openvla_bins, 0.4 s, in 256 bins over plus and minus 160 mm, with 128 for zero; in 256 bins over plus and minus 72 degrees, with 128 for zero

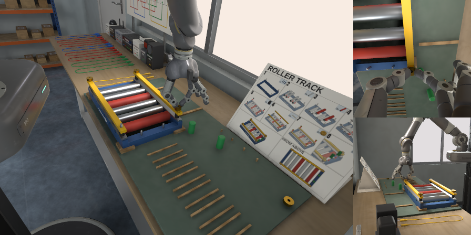R 8 -57 789, -7 80 59, 89 -21 40, 7, tips 0 -15 173, 30 104 171, 0 15 176, -30 104 171. Base. Camera 1363, 8 -81 -58

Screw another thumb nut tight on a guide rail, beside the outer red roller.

128 131 130 130 104 111 64 128 118 130 128 138 121 128 141 131 128 138 120 128 128 128
